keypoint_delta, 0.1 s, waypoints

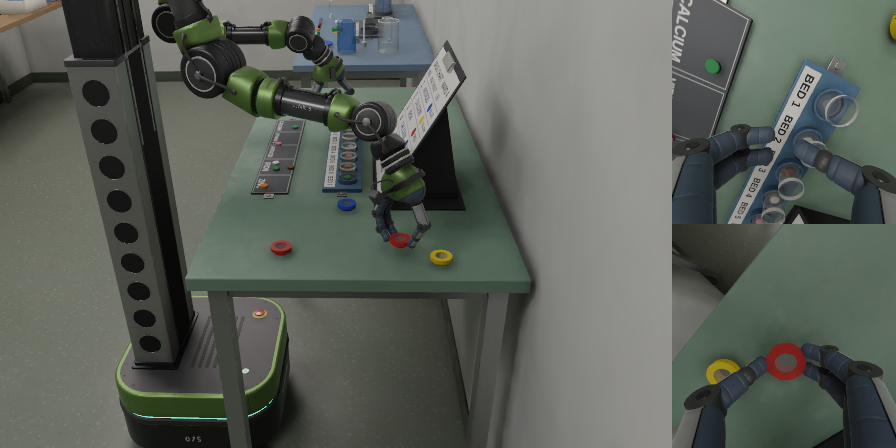R 116 619 1038, 0 100 0, -75 0 66, 35, tips 0 -25 145, 12 27 147, -12 26 147. L -23 581 1692, 6 100 2, 95 -6 31, 18, tips 0 18 129, 12 -17 131, -12 -17 130. Base. Camera 655, -1 49 87, 100 2 0

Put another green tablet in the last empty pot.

R477461525487500509511499489t500509498i500494498m500492498 L439501518504500504496501498t500500500i500500500m500500500 B500500500
